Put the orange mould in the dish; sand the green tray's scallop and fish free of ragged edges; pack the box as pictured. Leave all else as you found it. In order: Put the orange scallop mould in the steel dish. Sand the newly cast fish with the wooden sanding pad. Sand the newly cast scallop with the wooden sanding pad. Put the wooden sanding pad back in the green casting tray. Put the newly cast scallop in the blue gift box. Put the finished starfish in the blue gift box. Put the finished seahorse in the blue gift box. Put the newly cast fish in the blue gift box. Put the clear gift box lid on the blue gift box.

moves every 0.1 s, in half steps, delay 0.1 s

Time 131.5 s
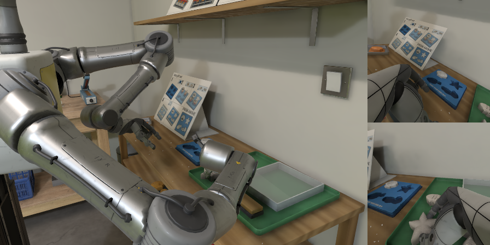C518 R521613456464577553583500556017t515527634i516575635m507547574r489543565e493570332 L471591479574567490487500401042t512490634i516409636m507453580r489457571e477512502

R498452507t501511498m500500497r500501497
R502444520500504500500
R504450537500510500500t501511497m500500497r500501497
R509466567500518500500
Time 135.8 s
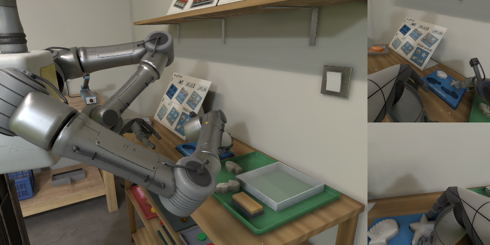C518 R532612505494576565599498513027t514521634i516582636m506547579r489544570e498580382 L471591479574567490487500401042t512490634i516409636m507453580r489457571e477512502

Rt499491500
hold
R497488497
R497468494
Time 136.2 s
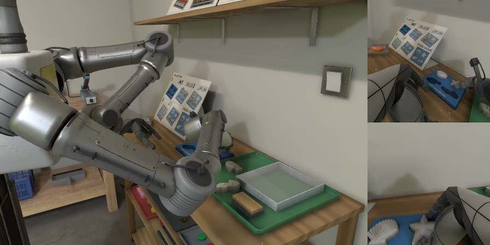C518 R532611504493576565599498513033t513515634i516582636m507547580r489544571e498579381 L471591479574567490487500401042t512490634i516409636m507453580r489457571e477512502

R505454479t500501501
R515454457503500500500t501506500e512484460 Lt500501500i500498499
R526464433e509488438 L508500488500498503500t500498500i500502499e498480489
R533478414504500502500t501504500e504488421 L526504469500492506500t501494500i500506500e498456462
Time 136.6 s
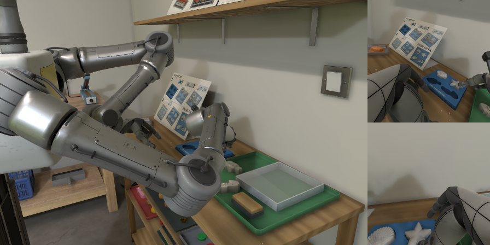C518 R535603496494575566599498512031t513518634i516582636m507547580r489544571e501576373 L472591479574567491488500401043t512490634i516408635m507453580r489457571e477510501

R538484404e500484411 L546510450501486507500t501491500i500509500e497446443
R538486401504498502500t500501500e496482409 L560514435500484508500t502490500i500506500e497464455
R538486401504498502500e495480411 L568516426497482511500i500505500e501488472
R538488404 L569516427498482513500t500500501i500505500
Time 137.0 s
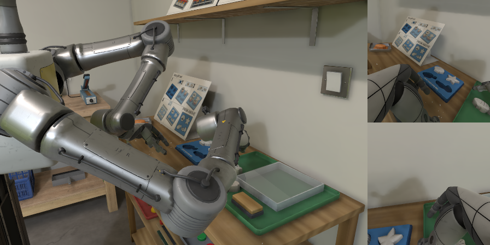C518 R543600475493573568599498513029t513520634i516582636m507547580r489544571e500572354 L484594466570572499500499400028t514479634i516417635m507453580r489457571e477504491

R537486407504500502500 L572516427498482513500t500501500
R538486404 L570516426498482513500t500499500
R538486404504498502500 L570516426498482513500i500503500
R536486406 L570516426497482511500t501493499i501507499m500500498r500500498
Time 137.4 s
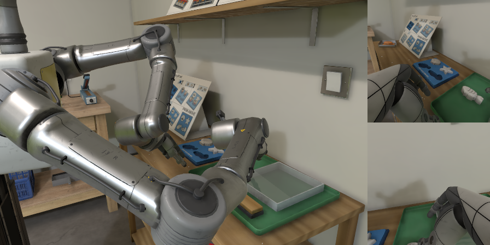C518 R552597455492571570599499513029t513520634i516582636m507547580r489544571e497565336 L499598450562578509514499401026t514479634i516421635m507453580r489457571e478509482

R536486406504500502500 L570516429498482510500t500499500i500500501m500499500r500500501
R538486404504500502500 L567516431498484510500i500498500r500500501e499550445
R538486404504500502500 L555514442497486508500m500500502r500500501e499562457
R536484406e470488452 L539510460497490506500m500500501e498560474
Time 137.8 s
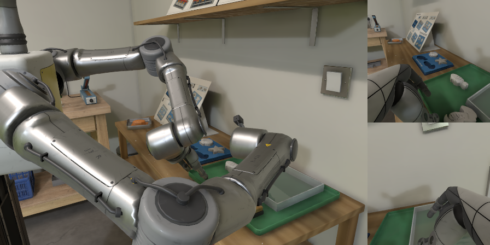C518 R560594434491569572599500513029t513520634i516582636m507547580r489544571e492558322 L514602435554583516528500404025t514478634i517421635m507453580r489457572e478519471

R536484408503500500500 L521506478499494501500e499542484
R533488411504498502500
R529488422
R520492442503500500500 L497498503500502500500
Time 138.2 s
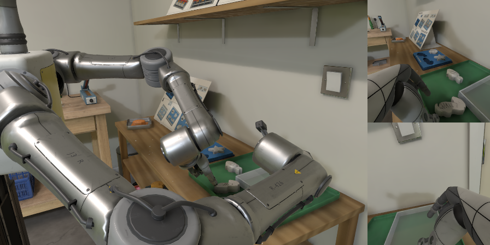C518 R568592415490568573599500514029t513520634i516582636m507547580r489544571e486558314 L517603432552584517530500405025t514478634i517421635m507453580r489457571e478524470

R510494467
R502496487
hold
hold
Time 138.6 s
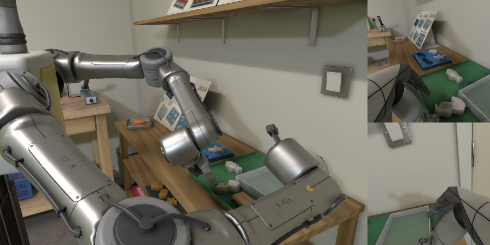C518 R570591410490567573599500513029t513520634i516582636m507547580r489544571e484559313 L517603432552584516530500405025t514478634i517421635m507453580r489457571e478524470

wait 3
R496496504
hold
R497496503
hold
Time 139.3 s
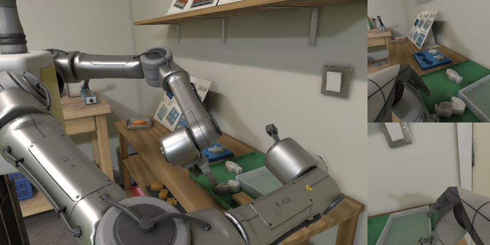C518 R570591410490567573599500513029t513520634i516582636m507547580r489544571e484559313 L517603432552584516530500405025t514478634i517421635m507453580r489457571e478524470

hold
L522502510498500504500
L546506518497500508500
L558512523495502510500
L555516523497502508500t500498500i499501500e500526506
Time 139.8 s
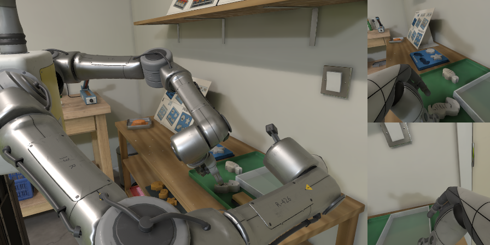C518 R570591411490567573599500513029t513520634i516582636m507547580r489544571e484559313 L525605435548587515530500404025t514478634i517421635m507453580r489457571e478525471

L539520516497502506500t501495500i500504500e500534500
L518526508t502492500i500508500
L504530502t501490500i500510500e498536491
L499528501t502490500i501511500e497542494
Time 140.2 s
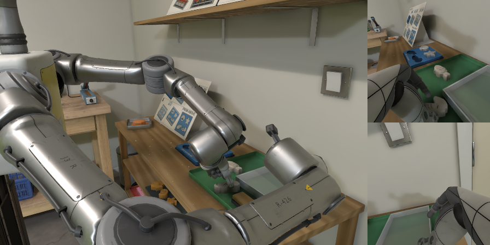C518 R570591410490567573599500513029t513520634i516582636m507547580r489544571e484559313 L531611437545588514529500404014t515471634i516427635m507453580r489457571e478531471

L496516501500500500500t500498500i500503500e497532497
L497504503t500496498i501504498m500500497r500499497
Lt500492497i501507497r500500497
Lt501491497m500500496r500500497
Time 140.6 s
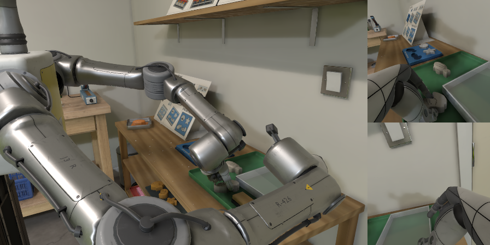C518 R570591411490567573599500513029t513520634i516582636m507547580r489544571e484559313 L531613437545588514529500404009t516468633i517431635m507453578r489456569e478535472

Lt501490498i501509498m500500497r500500497
Lt501491498m500500497r500500497
Lt501491498m500500497r500500497
Lt501491498m500500497r500499497
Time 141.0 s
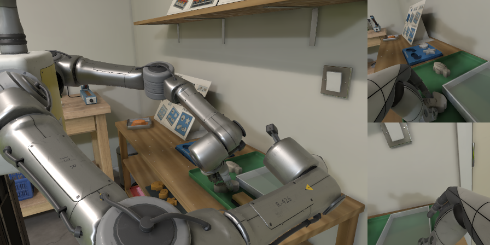C518 R570591411490567573599500513029t513520634i516582636m507547580r489544571e484559313 L531613437545588514529500404009t516467633i517432635m507453574r489456566e478535472

Lt501491498m500500497r500499497
L497498503
Lt501491498m500500497r500499497
hold
Lt501491498m500500497r500499498
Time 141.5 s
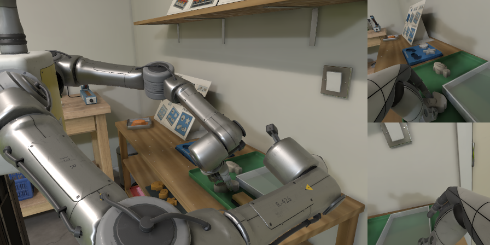C518 R570591411490567573599500513029t513520634i516582636m507547580r489544571e484559313 L531613437545588514529500404009t516467634i517432635m507453571r489455562e478535472

hold
R492500512500498500500t500497500i500503500 L497484503t501491497m500499498r500499499
R483506532500494500500t499495500i500506500 L497462503
R472512555499490499500 L495448510500504500500
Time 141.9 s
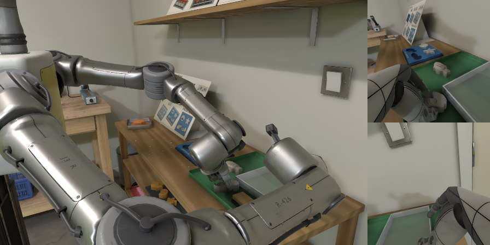C518 R569592412489567573599500515031t513518634i516583636m507547580r489544571e485560314 L531611437545588514529500404009t516467634i517431635m507452568r489454560e478532473

R464516576499486499500 L492444521500510500500
R459518586497482500500 L487456539500520500500
R457520590497482500500t500499500 L481476557500528500500
R457520590496482498500 L478492571500534500500
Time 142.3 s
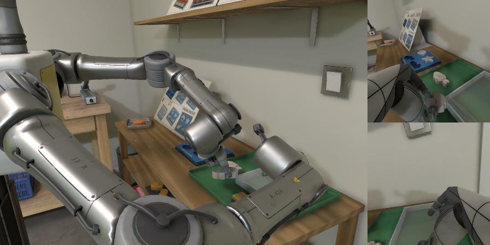C518 R561596428481568571597500525037t513515634i516587636m507547580r489544571e489564322 L529601443547588509519500402009t516467633i517431635m507452568r489453560e479523485

R456520588496482498500 L478498574500536500500
R457520584497482500500 L476498572500536500500
R459520580499484499500 L475498571501536501500
R465514572499486499500 L475498571501536501500
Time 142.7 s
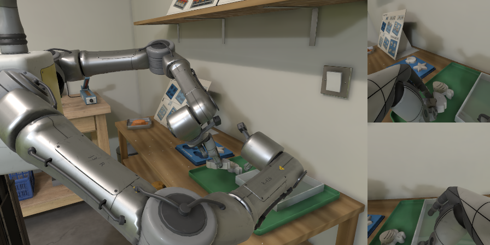C518 R553601446473570566593500538037t513514634i516587636m507547580r489544571e494568333 L525601457548588496492499400009t516467633i517431635m507452568r489453560e477515506

R473512554499490499500 L476498572500536500500
R481506533499494499500 L478498574500536500500
L479498573501536501500
L478498571501536501500
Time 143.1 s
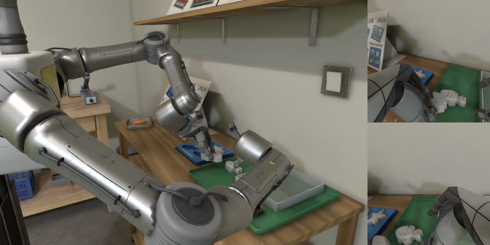C518 R548603456469571564590500544037t513514634i516587636m507547580r489544571e496569338 L520602472545588483465500406009t516467633i517431635m507452568r489453560e470508525

L478496571499536501500
R499498501 L478498571499536501500
L478498574500536500500
L479502570500536500500
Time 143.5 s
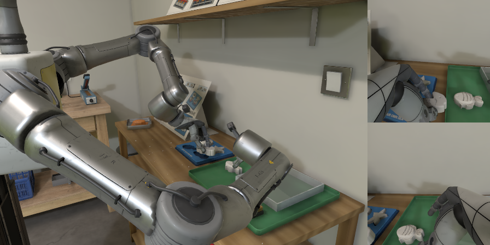C518 R548603456469570564590500544037t513514634i516587636m507547580r489544571e496570338 L516602487538588472441499419009t516467633i517431635m507452568r489453560e457503545

L480508561500532500500
L485518546500524500500
L492530526500514500500
L495528510e503520503
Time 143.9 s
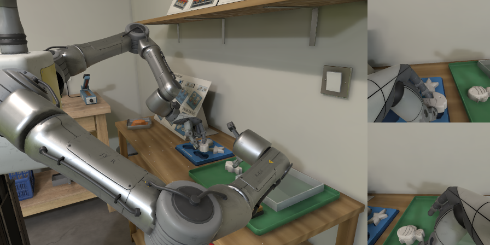C518 R548603456469571564590500544037t513514634i516587636m507547580r489544571e496570338 L513605498531588465425499433009t516467633i517431635m507452568r489453560e448503555

L499514501
hold
L497498500
hold
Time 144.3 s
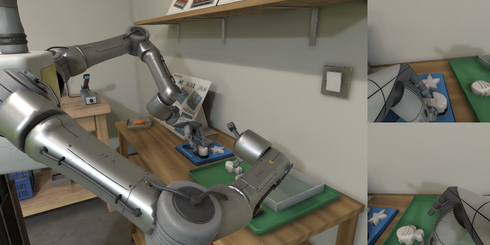C518 R548603456469571564590500544037t513514634i516587636m507547580r489544571e496570338 L512608499530588464425499434009t516467633i517431635m507452568r489453560e448504555

hold
R497498500
R499498499 L499500499
hold
L499498499
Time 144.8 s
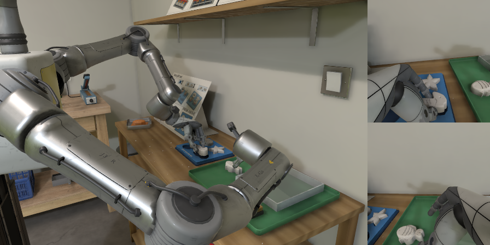C518 R548603456469571564590500544037t513514634i516587636m507547580r489544571e496570338 L513608499530588464425499434009t516467633i517431635m507452568r489453560e448505555

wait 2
L499504499501500499500
L499510499
R497498500 L500512500
L499508501
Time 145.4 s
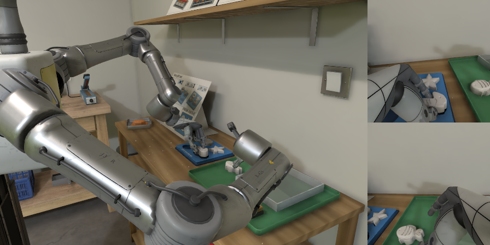C518 R548603456469571564590500544037t513514634i516587636m507547580r489544571e496570338 L513609498531588465425500434009t516467633i517431635m507452568r489453560e449506555

L497508500
L497508500
L497508500
L497506500
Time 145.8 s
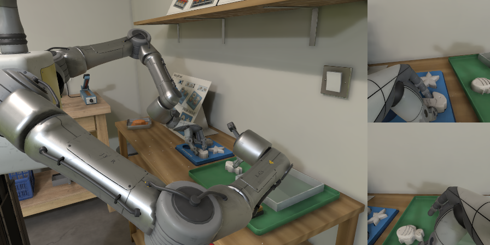C518 R548603456469571564590500544037t513514634i516587636m507547580r489544571e496570338 L513612498531588465425500434009t516467633i517431635m507452568r489453560e450508555

hold
hold
R485502525496498498500 L499500501t501494499i501507498
R473506548492498497500 Lt500498500i500503500
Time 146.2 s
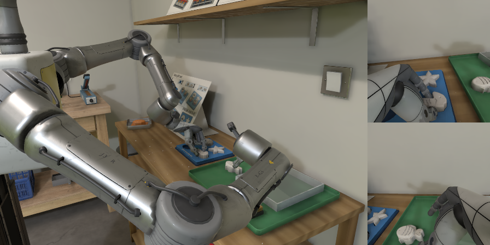C518 R548604456469571564590500544037t513514634i516587636m507547580r489544571e497569339 L513612498531588465425500434009t516466633i517431635m507452568r489453560e450509555

R469510561490498495500 Lt500501500i500499500
R467514559490498495500i500498500
R475520541493498495500t501504500i500495500 L497500500t500501500i500499500
R486526521t501507500i500492500 L497496500t500501500i500499500
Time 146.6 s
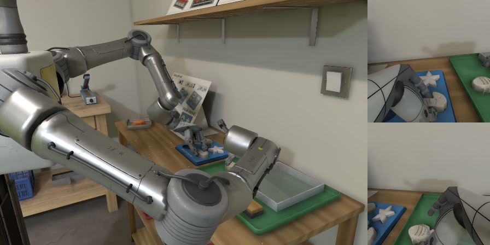C518 R542607468470576558589500545037t513514634i516587636m507547580r489544571e500568347 L513612499531588465425500434011t516467633i517430635m507452568r489453560e450509555

R494530505499500499500t502510500i500490500 L494476500t499504500i500497500
R496528501t502509500i500489500 L490454504500498497500t499505500i500496500
R496514501t502508500i500494500 L472446517493496493500m500501503r500501503e462468526
Rt500498500i500498500 L452448530488496489500m500502507r500502506
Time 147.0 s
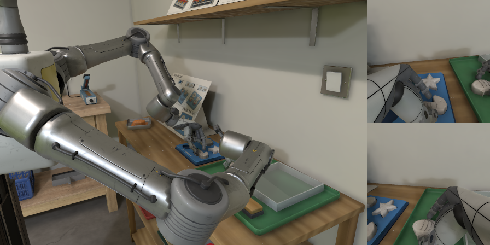C518 R541613469471576558589500546023t514523634i516577636m507547580r489544571e500570348 L512606499533588465426501433016t515471633i517426635m507452568r489453560e445503558

Rt500502499i501494498m500500499r500500499 L431454546482494484500t500502501i500499500m500502508r500502508
R497500500t500506498i501489497m500500496r500500497 L418462555478492479500m500501508r500502507
Rt500510498i501489497 L422470548480492481500m500499506r500501505e376530574
Rt501510498m500500497r500500497 L437476538482494484500e362568571
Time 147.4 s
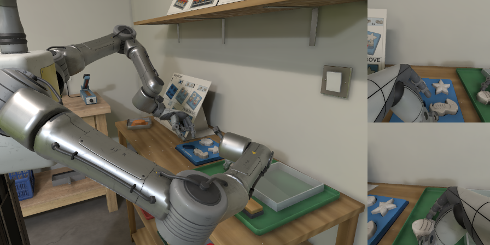C518 R541613469471576558589500546022t514523634i517575635m507547578r489544569e499570348 L498597509545578456429501430018t515474634i517425635m507454577r489456569e422505573

Rt501512498i501490498m500500497r500500497 L446478533484494485500r500500502e349588563
Rt501512498m500500497r500500497 L451480536486494488500e359578544
Rt501511498m500500497r500500497 L460482531491496490500e387558524
Rt501511498m500500497r500501497 L477490516493498493500e436536509
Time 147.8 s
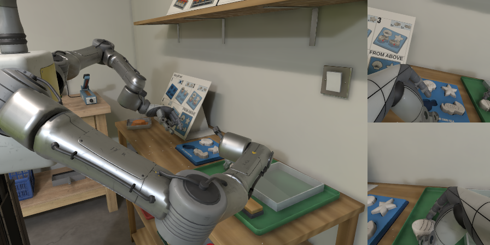C518 R541613469471576557589500546022t514523634i517575635m507547574r489544565e499570348 L487592516553569451432500426019t515474634i517425635m507453579r489457571e394520583

Rt501511498m500500497r500501497
Rt501511498i501489498m500500497r500501497
Rt500511498m500500497
Rt500511498m500501497r500501498
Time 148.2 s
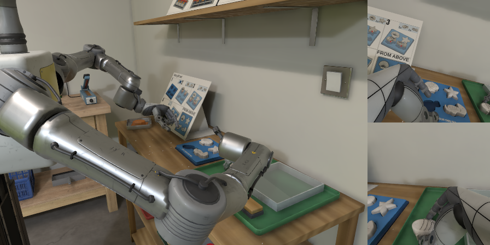C518 R541613469471576558589500546022t514523634i516575635m507547570r489545562e499571349 L486591517555567450433500426019t515474634i517425635m507453579r489456571e390521583

Rt500511498
Rt500511498r500502499
Rt500511498 L497498497
Rt500511498
Rt500511498
Rt500511498
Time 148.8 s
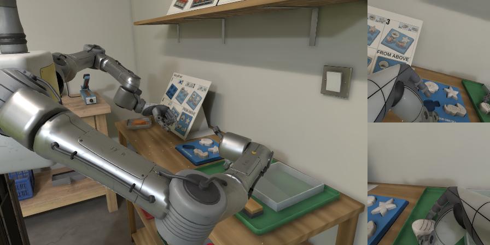C518 R541613469471576558589500546022t514523634i516575635m507548568r489547560e499571349 L485591517555566450433500426019t515474634i517425635m507453579r489456571e390521583

Rt500511498
R497486497t500511498
R497462497t500511498
R493444507500498500500t500511498
R482442522500496500500t500511498
R465458545500492500500t500511498
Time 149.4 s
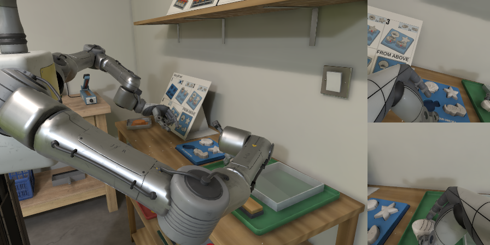C518 R540606470470576557589500546022t514523634i516575635m507548568r489547560e502566349 L485591517555566450433500426019t515474634i517425635m507453579r489456571e390521583

R448478568499488499500t500511498
R435492586499484499500t500511498
R430496590500484500500t500511498
R430498590500484500500t500511498
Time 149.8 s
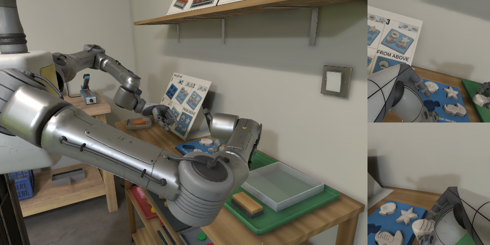C518 R528602486465577554584500554022t514523634i516575635m507548568r489547560e505566362 L485591517555566450433500426019t515474634i517425635m507453579r489456571e390521583

R432498589500484500500t500511498
R432496589500484500500t500511498
R430496587501484499500t500511498e494510589
R436500582500484497500t500511498e490512584
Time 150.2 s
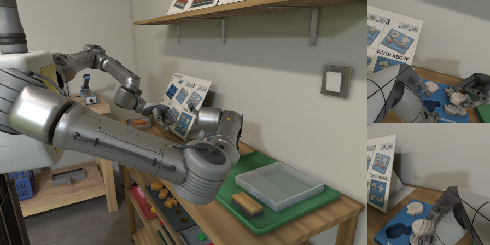C518 R514602505459577549577500564022t514523634i516575635m507548568r489547560e505567380 L485591517555566450433500426019t515474634i517425635m507453579r489456571e390521583

R443508571499486499500t500511498
R458518552500490500500t500511498
R476528527t500511498
R490528507t500511498
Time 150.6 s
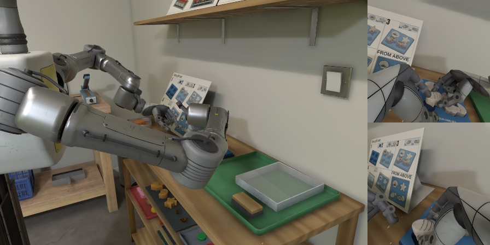C518 R503605519455578544571500571022t514523634i516575635m507548568r489547560e503569392 L485591517555566450433500426019t515474634i517425635m507453579r489456571e390521583

R496514498t500511498
Rt500511498
R499498499t500511498
Rt500511498
